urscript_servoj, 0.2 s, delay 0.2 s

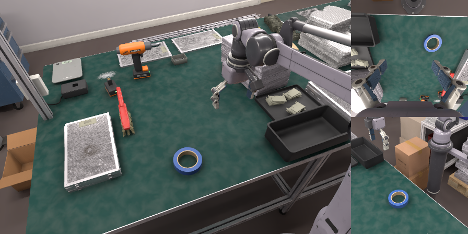R joints 6 10 103 0 90 -6, 434 -49 1045, 0 0 -100, 0 100 0, 106. Camera -21 269 1544, 67 -19 -72, -33 -94 -6
servoj([0.1125, 0.1798, 1.7984, 0.0007, 1.5697, -0.1133])
rq_move(0)

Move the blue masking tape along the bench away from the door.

servoj([0.0778, 0.2079, 1.8532, 0.0004, 1.5694, -0.1572])
rq_move(96)
